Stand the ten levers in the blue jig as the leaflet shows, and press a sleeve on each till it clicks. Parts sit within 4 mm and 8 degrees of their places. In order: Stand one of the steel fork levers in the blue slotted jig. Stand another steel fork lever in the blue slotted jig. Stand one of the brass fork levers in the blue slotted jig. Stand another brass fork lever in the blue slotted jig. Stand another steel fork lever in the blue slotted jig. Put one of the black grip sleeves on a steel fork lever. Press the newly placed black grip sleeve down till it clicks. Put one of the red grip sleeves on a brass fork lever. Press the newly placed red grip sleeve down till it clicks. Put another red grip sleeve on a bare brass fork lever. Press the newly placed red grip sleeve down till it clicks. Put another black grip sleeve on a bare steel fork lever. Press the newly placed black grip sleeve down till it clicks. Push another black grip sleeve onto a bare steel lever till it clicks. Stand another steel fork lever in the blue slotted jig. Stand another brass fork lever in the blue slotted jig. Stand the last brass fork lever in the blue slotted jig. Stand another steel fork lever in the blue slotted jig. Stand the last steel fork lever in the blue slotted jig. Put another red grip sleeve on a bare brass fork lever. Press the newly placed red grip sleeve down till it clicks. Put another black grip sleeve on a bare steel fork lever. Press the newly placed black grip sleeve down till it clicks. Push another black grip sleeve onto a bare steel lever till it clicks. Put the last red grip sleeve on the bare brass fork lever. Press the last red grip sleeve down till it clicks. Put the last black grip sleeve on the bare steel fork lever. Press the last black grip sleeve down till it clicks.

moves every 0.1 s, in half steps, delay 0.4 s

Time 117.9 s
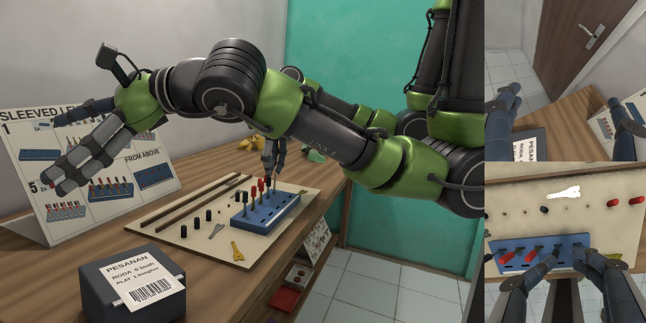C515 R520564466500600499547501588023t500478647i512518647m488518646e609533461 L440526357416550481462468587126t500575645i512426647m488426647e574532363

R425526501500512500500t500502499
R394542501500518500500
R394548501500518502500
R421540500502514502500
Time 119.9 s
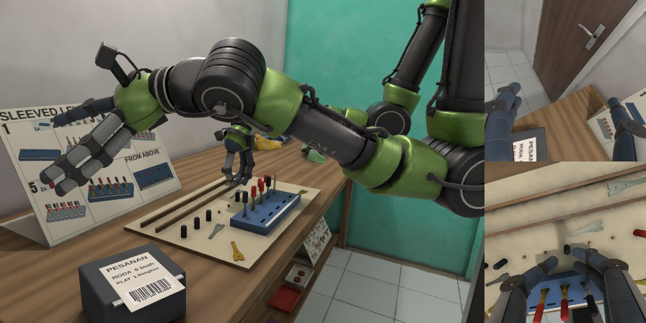C515 R497574466500600500559500581020t500481645i512518647m488518646e592529464 L440526357416550481462468587126t500575645i512426647m488426647e575532363

R502516500
hold
R502504500
hold
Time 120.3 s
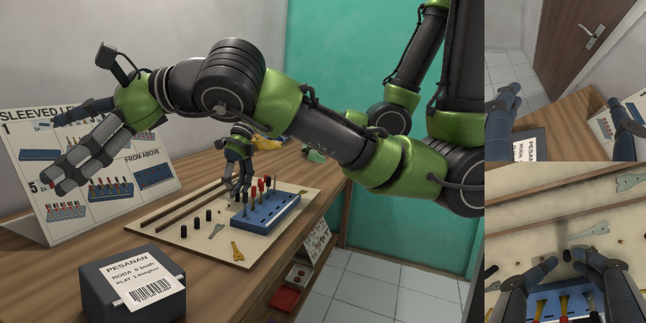C515 R497580467500600500559500581020t500481645i512518647m488518646e592529464 L440526357416550481462468587126t500575645i512426647m488426647e575532363

hold
hold
Rt500504500i500496500m500496500
Rt500505500i500495500m500495500
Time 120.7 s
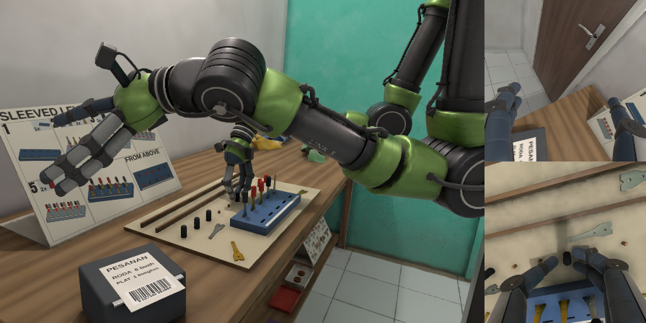C515 R497582467500600500559500581020t500481645i512518647m488518646e592529464 L440526357416550481462468587126t500575645i512426647m488426647e575532363

Rt500505500i500495500m500495500
Rt500505500i500495500m500495500
Rt500505500i500495500m500495500
Rt500505500i500495500m500495500
Rt500505500i500495500m500495500
Rt500502499i500499499m500499499
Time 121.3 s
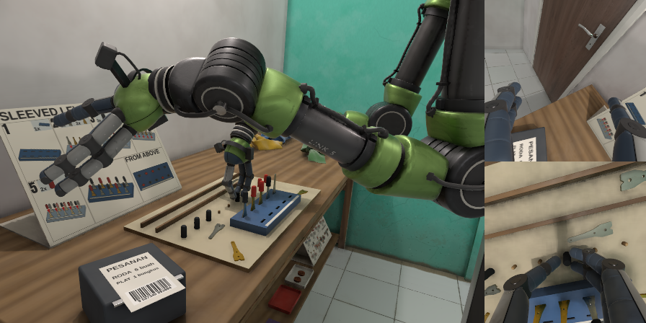C515 R497582467500600500559500581012t500486645i512514647m488514647e592529464 L440526357416550481462468587126t500575645i512426647m488426647e575532363

Rt500505497i500497498m500496498
Rt500506497i500497498
Ri500496499m500495498
R502494500m500494498
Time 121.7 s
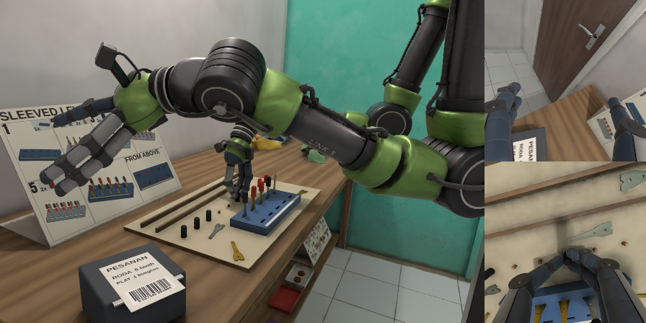C515 R497582467500600500559500581003t500490646i512510647m488510647e592529464 L440526357416550481462468587126t500575645i512426647m488426647e575532363

R502486500
R502476500
R506462501
R516438503
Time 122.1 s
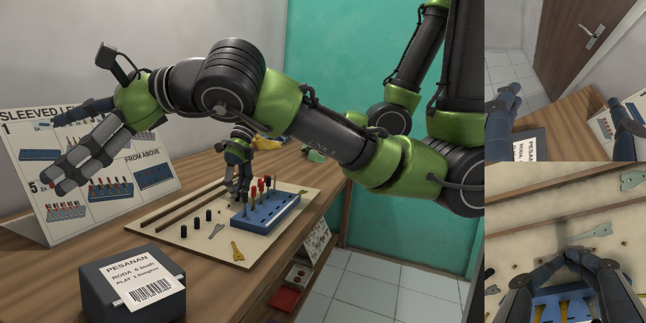C515 R497582467500600500559500581001t500491645i512509646m488510647e592529464 L440526357416550481462468587126t500575645i512426647m488426647e575532363

R529412507
R553390512
R574380517
R594386521
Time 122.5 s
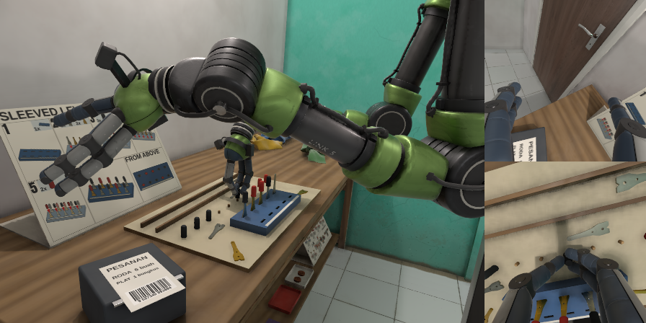C515 R497579467500600500559500581001t500491645i512508646m488510647e592529464 L440526357416550481462468587126t500575645i512426647m488426647e575532363

R602402522
R598436522
R584468519
R558492515
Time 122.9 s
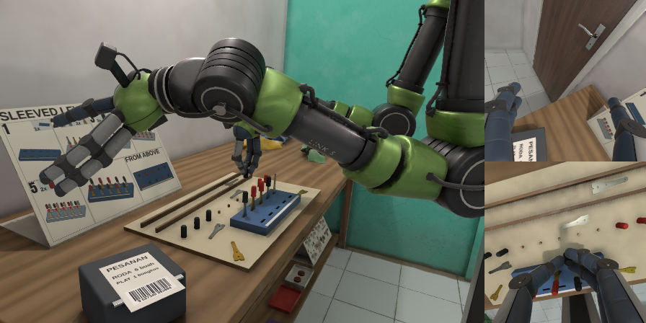C515 R504563468499600500559500581001t500491645i512508646m488510647e596530464 L440526357416550481462468587126t500575645i512426647m488426647e575532363

R537506509
R520512504
R510514502
R506514501
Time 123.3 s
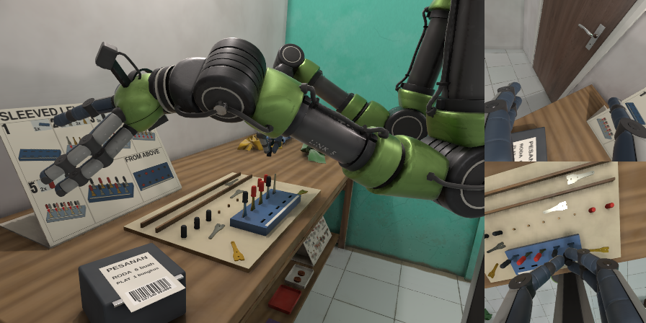C515 R519550472499600500559500581001t500491645i512508646m488510647e604532463 L440526357416550481462468587126t500575645i512426647m488426647e575532363

R504512501
hold
hold
hold
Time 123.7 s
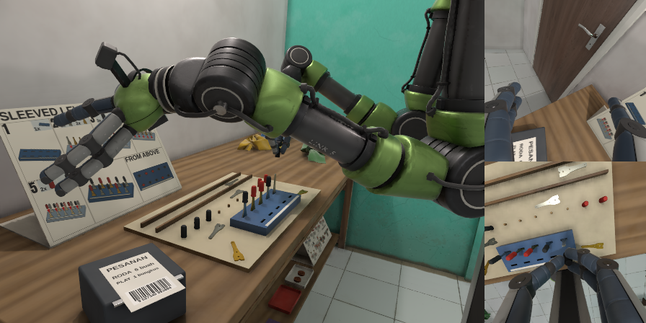C515 R524551473500600500559500581001t500491645i512508646m488510647e608532462 L440526357416550481462468587126t500575645i512426647m488426647e575532363

hold
R499514496
R497526493
R496538491
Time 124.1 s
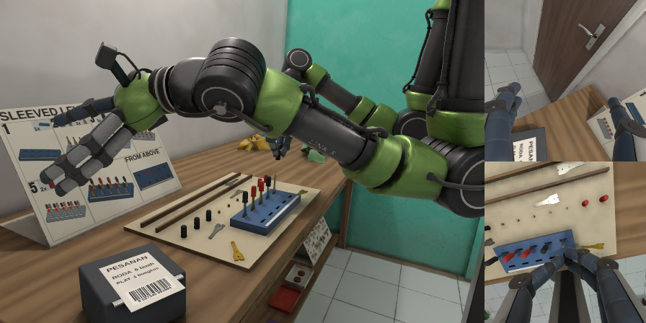C515 R524553473500600500559500581001t500491645i512508646m488510647e609532462 L440526357416550481462468587126t500575645i512426647m488426647e575532363

R495540493
R497536493500502502500
R501528496
R502522498t500504499i500498499m500493497
R502518498
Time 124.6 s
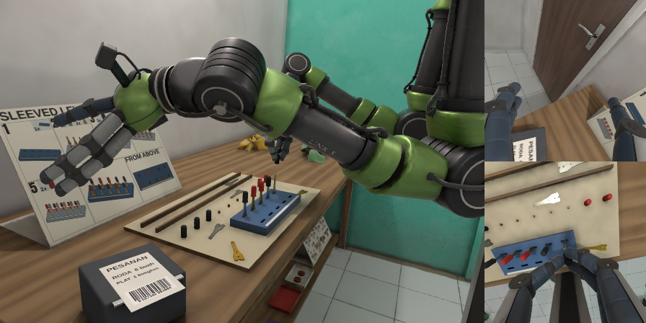C515 R524556472500600500559500581001t500491645i512508646m488510647e610533461 L440526357416550481462468587126t500575645i512426647m488426647e575532363

R502518500
R502520498
R502522498
R500520498
